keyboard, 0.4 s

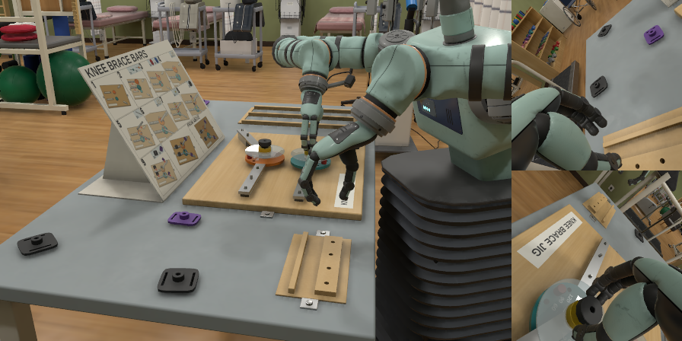R 122 362 1066, 0 100 1, -33 1 -95, 32, tips 12 17 104, 21 61 105, 5 62 105. L 106 308 670, 0 100 0, 98 0 20, 31, tips 13 -18 104, 20 -61 105, 5 -62 105. Base. Camera 432, 0 37 93, 100 1 0

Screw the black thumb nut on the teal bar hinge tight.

R> q41 index -1 1 0 L> x1
